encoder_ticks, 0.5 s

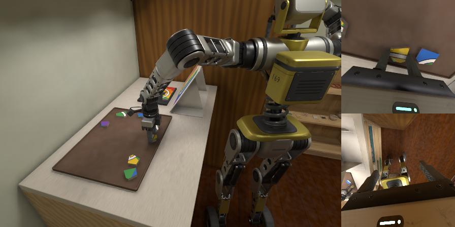R joints 109 34 -65 110 -60 116 -93, 321 -118 1258, 0 0 -100, 0 -100 0, 110. L joints 67 139 -121 112 -89 41 43, 0 548 886, 0 0 -100, 97 -26 0, 44. Torso joints 485. Base. Camera -667 501 1441, 84 -5 -54, -6 -100 0
3293,2430,1306,3298,1368,3364,992,110,2812,3629,670,3326,1030,2515,2537,44,485,0,0,2048

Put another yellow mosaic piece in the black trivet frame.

3295,2429,1306,3296,1370,3366,992,110,2728,3639,724,3350,1098,2495,2510,36,484,0,0,2048
